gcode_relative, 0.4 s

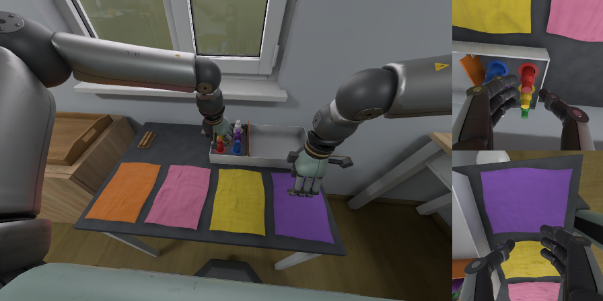R 403 -191 141, 0 0 -100, -100 1 0, 43, tips 0 -31 145, 23 29 147, 0 30 147, -23 29 147. L 590 76 128, 34 -3 -94, 1 100 -3, 37, tips 0 28 145, 23 -26 147, 0 -27 146, -23 -27 147. Base. Head 5 48. Camera 133 6 570, 66 6 -75, 9 -100 0

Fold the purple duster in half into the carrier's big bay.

T1 G91 G1 X0.0 Y0.0 Z0.0 A0.0 B0.0 C0.0 S43.5
T2 G91 G1 X-27.2 Y-14.4 Z26.1 A2.9 B2.3 C-8.6 S40.3
T2 M100 (index) 0.0 -0.9 0.1
T2 M100 (middle) 0.0 -1.4 0.0
